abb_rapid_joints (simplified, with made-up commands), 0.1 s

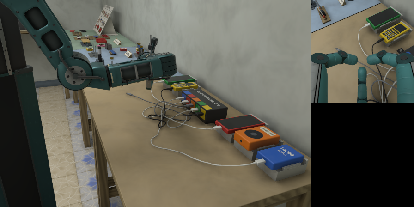R joints -57 19 78 82 -100 55, 137 485 978, -45 66 -60, 87 17 -46, 21, tips 0 -19 137, 16 9 137, -16 9 137. Torso joints 762. Base. Camera 749 -275 1296, -56 72 -41, 78 62 2
MoveAbsJ [-57.1,19.1,78.2,81.8,-99.8,54.5], v10, fine, tool0;
g_MoveTo 21.1;
Set_thumb [0.0,-19.0,136.6];
Set_index [16.4,9.5,136.6];
Set_middle [-16.1,9.3,136.9];
Set_torso [762.0];
Set_base [0.0,0.0,0.0];

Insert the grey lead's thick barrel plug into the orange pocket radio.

MoveAbsJ [-59.8,23.4,74.3,82.2,-102.2,62.9], v200, fine, tool0;
g_MoveTo 21.4;
Set_thumb [0.0,-19.4,136.5];
Set_index [15.9,9.6,136.8];
Set_middle [-16.0,9.2,137.0];
